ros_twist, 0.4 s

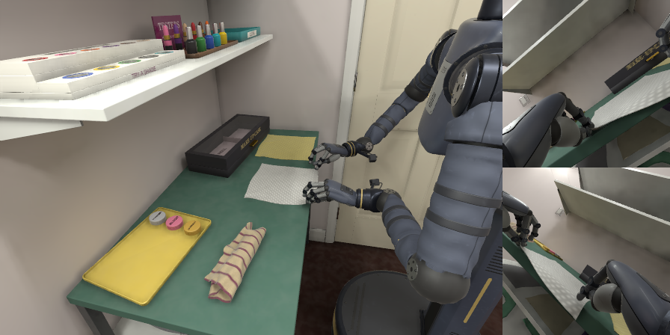R 428 -146 479, 58 50 -64, 49 42 76, 0, tips 11 61 116, 22 44 123, 4 74 124, -13 59 121, -28 61 109. L 387 68 477, 76 8 -65, -64 -7 -76, 4, tips 12 -46 123, 20 -51 126, 4 -79 124, -13 -61 121, -27 -63 110. Base. Camera 230 784 1021, 40 -77 -50, -90 -44 -6

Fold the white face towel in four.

right_twist: {linear: {x: 0.000, y: 0.000, z: 0.000}, angular: {x: 0.00, y: 0.00, z: 0.00}}
right_gripper: {position: 0.000}
right_thumb: {thumb_x: -0.008, thumb_y: -0.066, thumb_z: 0.033}
right_index: {index_x: 0.004, index_y: 0.039, index_z: 0.017}
right_middle: {middle_x: 0.000, middle_y: -0.009, middle_z: 0.003}
right_ring: {ring_x: 0.000, ring_y: -0.010, ring_z: 0.000}
right_little: {little_x: 0.000, little_y: -0.016, little_z: 0.000}
left_twist: {linear: {x: 0.000, y: 0.000, z: 0.000}, angular: {x: 0.00, y: 0.00, z: 0.00}}
left_gripper: {position: 0.000}
left_thumb: {thumb_x: -0.001, thumb_y: 0.000, thumb_z: 0.005}
left_index: {index_x: 0.000, index_y: 0.003, index_z: -0.003}
left_middle: {middle_x: 0.000, middle_y: 0.003, middle_z: -0.001}
left_ring: {ring_x: 0.000, ring_y: 0.005, ring_z: 0.000}
left_little: {little_x: -0.001, little_y: 0.006, little_z: 0.000}
cmd_vel: {linear: {x: 0.000, y: 0.000}, angular: {z: 0.000}}
